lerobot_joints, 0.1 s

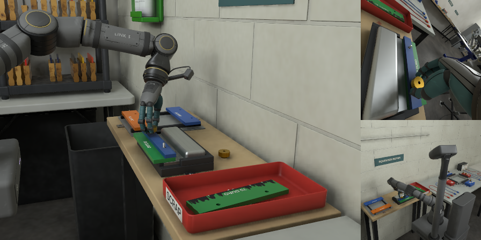R joints -44 62 -59 65 20 99 126, 498 43 63, 1 0 -100, -68 -73 -1, 26, tips 12 21 105, 20 59 105, 5 59 106. Torso joints 527. Base. Camera 245 -834 342, 34 90 -27, 94 -35 0
{"j1.pos": -44.1, "j2.pos": 61.6, "j3.pos": -58.5, "j4.pos": 64.7, "j5.pos": 20.4, "j6.pos": 99.2, "j7.pos": 125.9, "grip.pos": 32, "thumb_x.pos": 12.1, "thumb_y.pos": 20.6, "thumb_z.pos": 104.5, "index_x.pos": 20.5, "index_y.pos": 59.1, "index_z.pos": 105.0, "middle_x.pos": 4.7, "middle_y.pos": 58.7, "middle_z.pos": 105.5, "t1.pos": 526.7, "forward.pos": 0.0, "left.pos": 0.0, "turn_left.pos": 0.0}

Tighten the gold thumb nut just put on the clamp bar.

{"j1.pos": -58.9, "j2.pos": 51.0, "j3.pos": -59.6, "j4.pos": 86.6, "j5.pos": 6.5, "j6.pos": 71.7, "j7.pos": 100.4, "grip.pos": 44, "thumb_x.pos": 12.2, "thumb_y.pos": 15.4, "thumb_z.pos": 104.6, "index_x.pos": 20.5, "index_y.pos": 62.9, "index_z.pos": 105.1, "middle_x.pos": 4.7, "middle_y.pos": 63.7, "middle_z.pos": 105.0, "t1.pos": 526.7, "forward.pos": -0.1, "left.pos": 0.1, "turn_left.pos": 0.0}
